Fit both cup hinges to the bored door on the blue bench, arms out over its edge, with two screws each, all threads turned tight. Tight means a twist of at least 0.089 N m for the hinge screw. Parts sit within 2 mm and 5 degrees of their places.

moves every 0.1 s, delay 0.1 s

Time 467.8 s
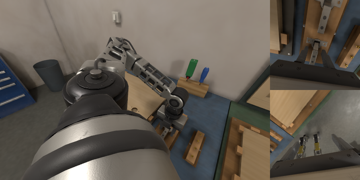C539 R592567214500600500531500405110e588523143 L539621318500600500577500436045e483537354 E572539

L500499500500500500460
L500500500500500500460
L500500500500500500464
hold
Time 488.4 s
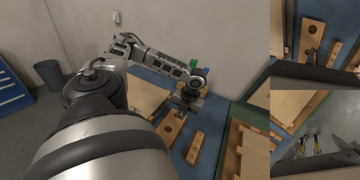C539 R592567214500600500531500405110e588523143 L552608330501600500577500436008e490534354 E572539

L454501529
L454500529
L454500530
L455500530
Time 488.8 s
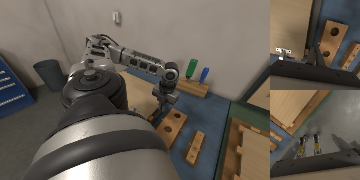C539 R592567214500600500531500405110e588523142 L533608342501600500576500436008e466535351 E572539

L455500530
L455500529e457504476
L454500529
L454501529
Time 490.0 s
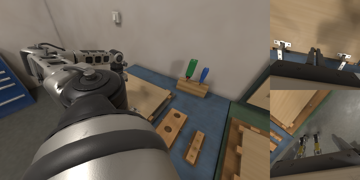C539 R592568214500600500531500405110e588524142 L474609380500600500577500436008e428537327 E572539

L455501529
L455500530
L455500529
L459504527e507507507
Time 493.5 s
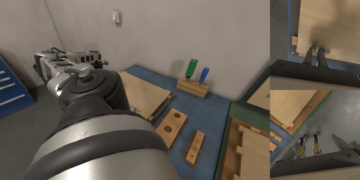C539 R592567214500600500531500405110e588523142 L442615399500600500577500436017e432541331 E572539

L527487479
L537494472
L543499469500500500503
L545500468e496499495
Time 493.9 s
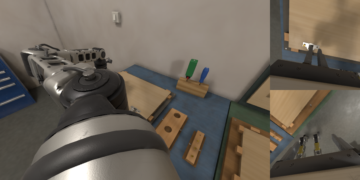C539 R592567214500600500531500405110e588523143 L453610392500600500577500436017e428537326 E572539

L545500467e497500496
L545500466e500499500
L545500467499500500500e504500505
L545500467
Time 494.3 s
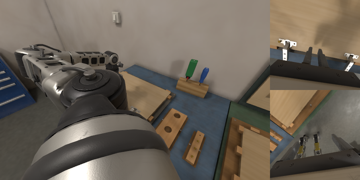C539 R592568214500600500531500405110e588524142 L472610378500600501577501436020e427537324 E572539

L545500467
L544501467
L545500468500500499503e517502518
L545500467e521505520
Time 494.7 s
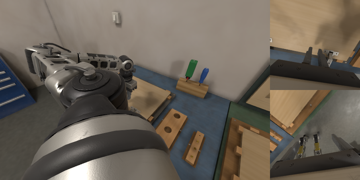C539 R592568214500600500531500405110e588524142 L491611364500600500577501436020e431537330 E572539

L544500467
L544500467499500500500
L544500468
L545500468
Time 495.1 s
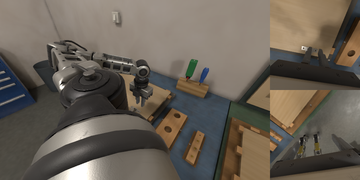C539 R592567214500600500531500405110e588523142 L510610350500600500577500436023e442537339 E572539

L545500467
L545500467
L544499467500500500503
L544499467
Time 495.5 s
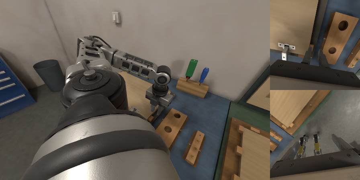C539 R592567214500600500531500405110e588523142 L530610336500600500577500436023e462535350 E572539

L544500467
L545500468e562495504
L545500468e562494499
L545499467e561496492
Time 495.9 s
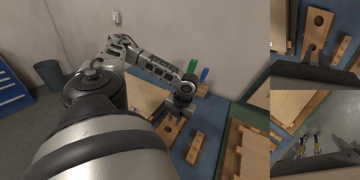C539 R592568214500600500531500405110e588524142 L551610321499600500577501436024e495534354 E572539

L543501468e556499488
L541502470e550501486
L531507477e537503486
L516513488
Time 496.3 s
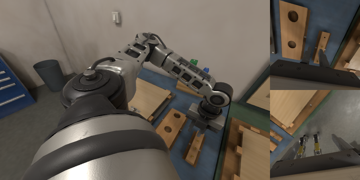C539 R592567214500600500531500405110e588523143 L567611309499600500577501436026e512533350 E572539

L504514497
hold
hold
hold
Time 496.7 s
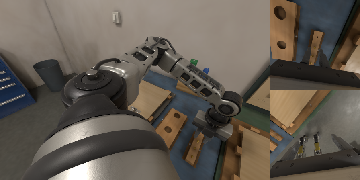C539 R592568214500600500531500405110e588524142 L571615306500600500577500436026e518536347 E572539

hold
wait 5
L500506500
L500511500
L500513500
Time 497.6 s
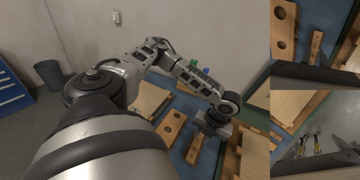C539 R592568214500600500531500405110e588524142 L571616306500600500577500436026e518536347 E572539

L500511500
L500508500
L500504501
L500502501
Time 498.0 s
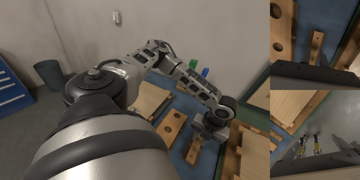C539 R592568214500600500531500405110e588524142 L571621306500600500577500436026e519538347 E572539

hold
hold
L500500500500500500474
hold
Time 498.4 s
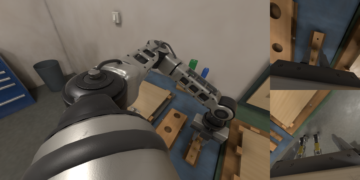C539 R592568214500600500531500405110e588524142 L571621306500600500577500436026e519538347 E572539

hold
hold
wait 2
L500493500
L500484500
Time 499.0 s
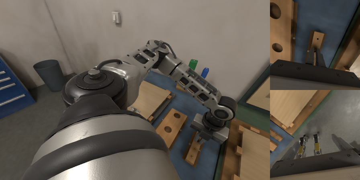C539 R592568214500600500531500405110e588524142 L571621306500600500577500436008e518538347 E572539

L499475501
L494470503
Re500500501 L481477514e474488511
L467488524e459492514
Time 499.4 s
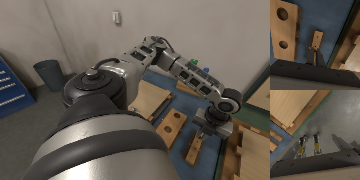C539 R592568214500600500531500405110e588524142 L570612307500600500577500436008e516535348 E572539

L458497530e447499515
L457500531e443500510
L457501532
L457500532
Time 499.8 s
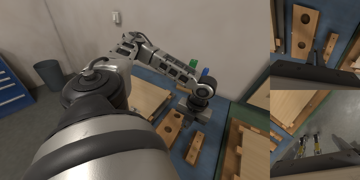C539 R592567214500600500531500405110e588523142 L554608318500600500577500436008e495533354 E572539

L456500532
L456500531
L456501531
L457501532
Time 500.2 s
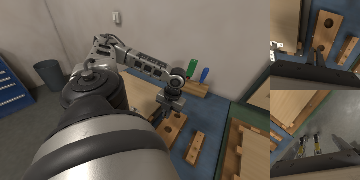C539 R592567214500600500531500405110e588523142 L536608332500600500577500436008e469535352 E572539

L457500532
L457500532e453505475
L456500532e457505473
L457500532e462503473
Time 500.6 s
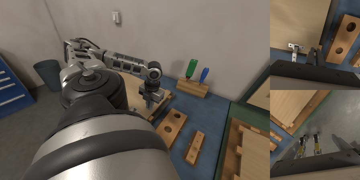C539 R592567214500600500531500405110e588523142 L517608345500600500577500436008e447537343 E572539

L457500532500500500500e468501474
L457501531e474501476
L457500532
L457500532
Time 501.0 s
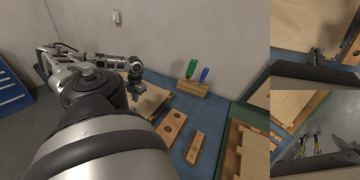C539 R592567214500600500531500405110e588523142 L498608358500600499577499436008e433538332 E572539

L457500532
L457500532e490500488
L457500532e494503492
L457500531e495503493
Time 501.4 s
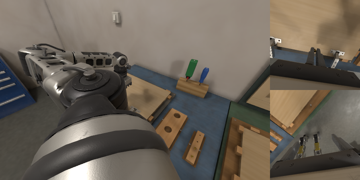C539 R592567214500600500531500405110e588523142 L480608372500600500577499436008e427537325 E572539

L457500532e498500497
L457502531e501502501
L462504528
L468508524
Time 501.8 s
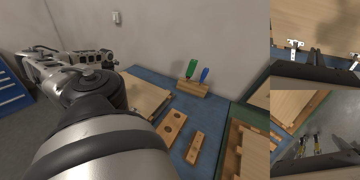C539 R592567214500600500531500405110e588523142 L461609385501600499577499436008e427538324 E572539

L482513514
L494516505
L500511501
hold
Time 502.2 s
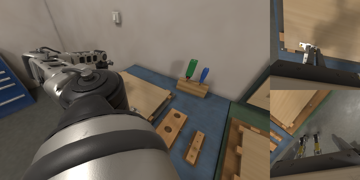C539 R592567214500600500531500405110e588523142 L452614391500600499577500436008e428540326 E572539

hold
hold
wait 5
L499502499
L499504498
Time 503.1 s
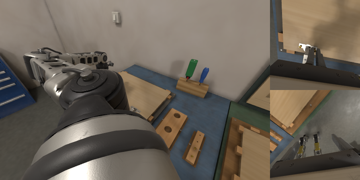C539 R592567214500600500531500405110e588523142 L452615392500600500577500436008e429540327 E572539

L499505499
L500504500
L500504500
L500504500
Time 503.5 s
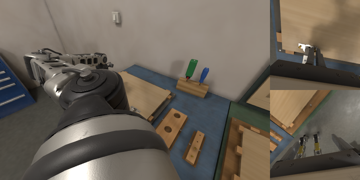C539 R592567214500600500531500405110e588523142 L452616391500600500577500436008e429541326 E572539

L500503500
L500502500
L500502500
hold
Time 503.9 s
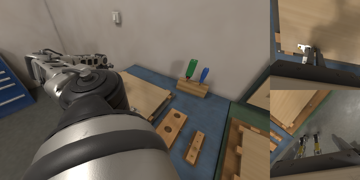C539 R592567214500600500531500405110e588523142 L452618391500600500577500436008e429541327 E572539

hold
L500501500500500500510
L500501500500500500509
hold
hold
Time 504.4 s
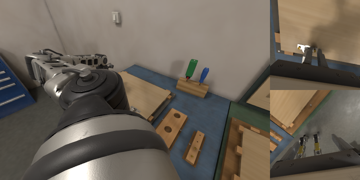C539 R592567214500600500531500405110e588523142 L452618391500600500577500436017e429541327 E572539

L500498500
L500492500
L501485498
L509482491
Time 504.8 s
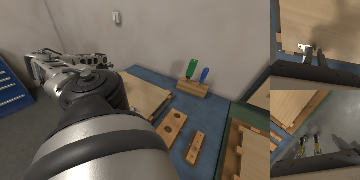C539 R592567214500600500531500405110e588523142 L452616391500600500577500436017e429541326 E572539

L520483483
L531489475e493496491
L538496468500500500503e495501493
L542500465
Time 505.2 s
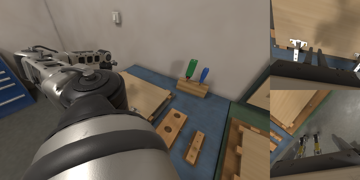C539 R592567214500600500531500405110e588523142 L462610383500600500577500436017e426538323 E572539

L542501464
L542500464
L542500465e505501507
L543500465e507503510
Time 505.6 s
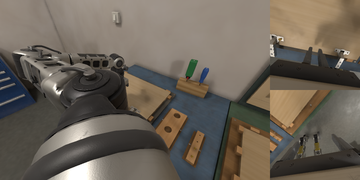C539 R592568214500600500531500405110e588523142 L480610368500600500577500436020e426537323 E572539

L542500465e512501515
L542500465e516500519
L542500465499500500503e522502523
L542500465e526503525
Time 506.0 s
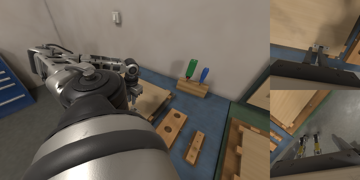C539 R592567214500600500531500405110e588523142 L498610353500600500577500436020e431538329 E572539

L542500464
L542500465
L542500465
L542500465
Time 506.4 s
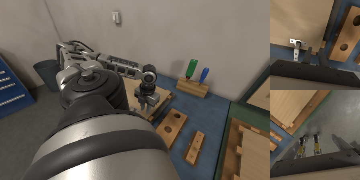C539 R592568214500600500531500405110e588523142 L516610338500600500577500436023e444538341 E572539

L542500464
L542500465
L542500465500500499503
L542500465
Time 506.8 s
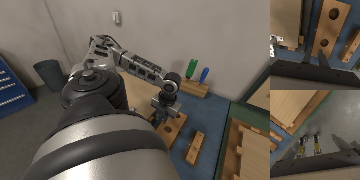C539 R592568214500600500531500405110e588523142 L536610321500600500577500436026e475535354 E572539

Re500500501 L542500464e569492502
L543499464
L542499465500500500500
L540502467
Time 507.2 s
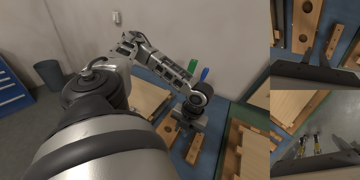C539 R592567214500600500531500405110e588523143 L555610306500600500577500436026e504532352 E572539

L535504471
L522510481
L508515492
L501511499
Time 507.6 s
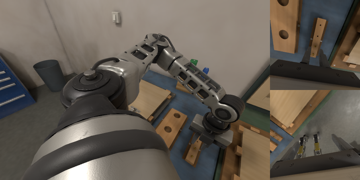C539 R592567214500600500531500405110e588523143 L564613298500600500577500436026e517533348 E572539

L500504501
hold
hold
hold
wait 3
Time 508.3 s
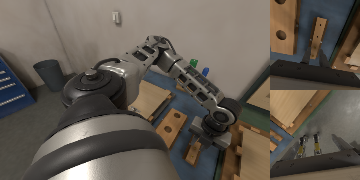C539 R592567214500600500531500405110e588523142 L565615298500600500577500436026e518535347 E572539

hold
L500505500
L500510500
L500512500
L500511501
L500508501e502501499
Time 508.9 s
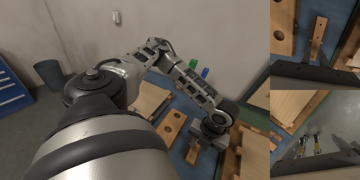C539 R592567214500600500531500405110e588523142 L564618298500600500577500436026e519536347 E572539

L500504500e502499499
L501501500e503499498
hold
hold
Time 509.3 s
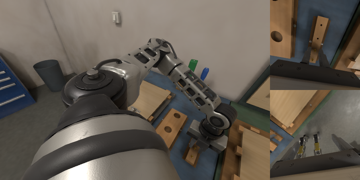C539 R592568214500600500531500405110e588523142 L565621298500600500577500436026e520537346 E572539

L500500500500500500474
hold
hold
hold
